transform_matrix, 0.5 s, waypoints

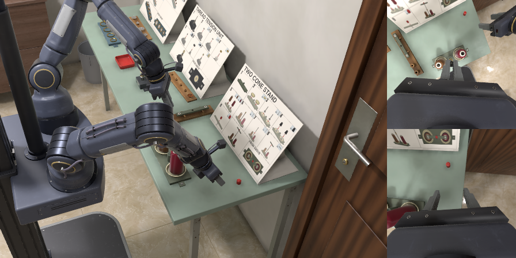R 534 -259 123, 49 9 -87, 18 -98 -1, 59. L 446 -26 295, 30 -18 -94, -50 -87 0, 7. Base. Camera 15 -1174 1302, 31 67 -67, 92 -39 4
right matrix: 0.853 0.178 0.491 0.534 0.151 -0.984 0.093 -0.259 0.499 -0.006 -0.866 0.123; gripper: 0.059
left matrix: 0.813 -0.501 0.298 0.446 -0.469 -0.865 -0.177 -0.026 0.346 0.004 -0.938 0.295; gripper: 0.007
base: 0.000 0.000 0.000

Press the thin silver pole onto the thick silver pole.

right matrix: 0.853 0.178 0.490 0.534 0.152 -0.984 0.093 -0.259 0.499 -0.005 -0.866 0.123
left matrix: 0.813 -0.501 0.296 0.446 -0.469 -0.865 -0.177 -0.026 0.345 0.005 -0.939 0.286; gripper: 0.018
